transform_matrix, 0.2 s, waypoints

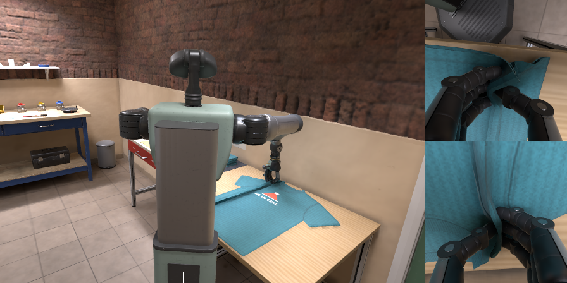R 597 -452 18, 0 1 -100, 76 65 1, 2, tips 0 -7 142, 23 8 145, 0 12 146, -23 7 145. L 234 -23 18, 0 0 -100, 75 66 0, 1, tips 0 5 141, 23 -2 143, 0 -13 146, -23 -4 144. Base. Camera -915 -106 737, 95 3 -30, 4 -100 4
right matrix: -0.650 0.760 0.004 0.597 0.760 0.650 0.006 -0.452 0.002 0.006 -1.000 0.018; gripper: 0.002; thumb: 0.000 -0.007 0.142; index: 0.023 0.008 0.145; middle: 0.000 0.012 0.146; ring: -0.023 0.007 0.145
left matrix: -0.662 0.749 0.004 0.234 0.749 0.662 -0.001 -0.023 -0.003 0.002 -1.000 0.018; gripper: 0.001; thumb: 0.000 0.005 0.141; index: 0.023 -0.002 0.143; middle: 0.000 -0.013 0.146; ring: -0.023 -0.004 0.144
base: 0.000 0.000 0.000

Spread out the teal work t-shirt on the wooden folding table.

right matrix: -0.651 0.759 -0.007 0.596 0.759 0.651 -0.007 -0.454 -0.001 -0.010 -1.000 0.032; gripper: 0.000; thumb: 0.000 0.013 0.130; index: 0.023 -0.003 0.140; middle: 0.000 -0.003 0.140; ring: -0.023 -0.002 0.140
left matrix: -0.656 0.755 0.002 0.234 0.755 0.656 0.005 -0.023 0.003 0.004 -1.000 0.034; gripper: 0.000; thumb: 0.000 -0.013 0.130; index: 0.023 0.002 0.140; middle: 0.000 0.004 0.140; ring: -0.023 0.004 0.140
